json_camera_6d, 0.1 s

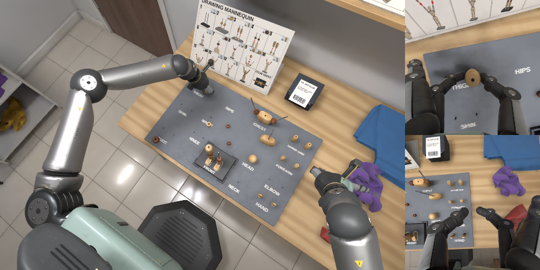R 384 124 754, 35 -13 93, 82 51 -24, 13, tips 0 -16 144, 23 102 129, 0 15 146, -23 99 132. L 20 -218 1114, 34 9 94, 65 70 -30, 23, tips 0 21 144, 23 -94 137, 0 -20 146, -23 -95 136. Base. Camera 1049, -9 -32 -94
{"right": {"position": [0.384, 0.124, 0.754], "rotation": [0.446, -0.847, -0.290, 0.824, 0.515, -0.238], "gripper": 0.013, "thumb": [0.000, -0.016, 0.144], "index": [0.023, 0.102, 0.129], "middle": [0.000, 0.015, 0.146], "ring": [-0.023, 0.099, 0.132]}, "left": {"position": [0.020, -0.218, 1.114], "rotation": [0.683, -0.708, -0.181, 0.648, 0.701, -0.297], "gripper": 0.023, "thumb": [0.000, 0.021, 0.144], "index": [0.023, -0.094, 0.137], "middle": [0.000, -0.020, 0.146], "ring": [-0.023, -0.095, 0.136]}, "base": [0.000, 0.000, 0.000]}

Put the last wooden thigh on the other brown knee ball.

{"right": {"position": [0.384, 0.124, 0.754], "rotation": [0.446, -0.847, -0.290, 0.824, 0.515, -0.237], "gripper": 0.014, "thumb": [0.000, -0.017, 0.144], "index": [0.023, 0.103, 0.130], "middle": [0.000, 0.015, 0.146], "ring": [-0.023, 0.102, 0.130]}, "left": {"position": [0.019, -0.218, 1.113], "rotation": [0.683, -0.708, -0.181, 0.648, 0.701, -0.297], "gripper": 0.008, "thumb": [0.000, 0.009, 0.140], "index": [0.023, -0.089, 0.139], "middle": [0.000, -0.001, 0.139], "ring": [-0.023, -0.088, 0.139]}, "base": [0.000, 0.000, 0.000]}
